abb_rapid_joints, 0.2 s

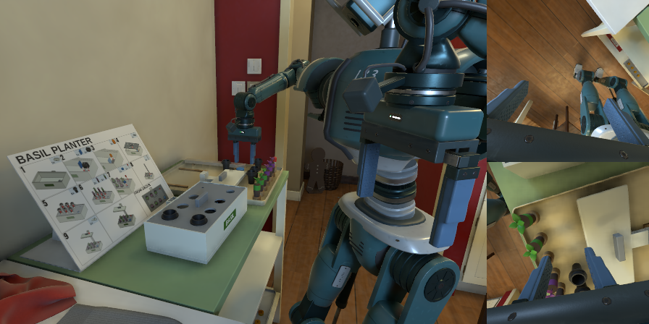R joints 58 108 -75 136 85 -72 -26, 246 -404 133, 1 0 -100, 83 -56 0, 49. L joints 98 91 -70 138 113 -108 51, 253 329 293, 0 -1 -100, 0 -100 1, 110. Torso joints 474. Base. Camera 507 589 447, -24 -92 -30, -97 25 0
T_ROB_R: MoveAbsJ [57.9,107.7,-75.0,135.7,85.2,-72.0,-26.1], vmax, fine, tool0;
T_ROB_R: g_MoveTo 48.7;
T_ROB_L: MoveAbsJ [98.5,91.0,-69.7,138.5,112.7,-108.3,51.3], vmax, fine, tool0;
T_ROB_L: g_MoveTo 110.0;
Set_torso [474.0];
Set_base [0.0,0.0,0.0];

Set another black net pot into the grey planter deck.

T_ROB_R: MoveAbsJ [56.1,116.0,-80.2,132.3,86.4,-64.7,-37.6], vmax, fine, tool0;
T_ROB_L: MoveAbsJ [98.4,91.0,-69.8,138.5,112.6,-108.3,51.3], vmax, fine, tool0;
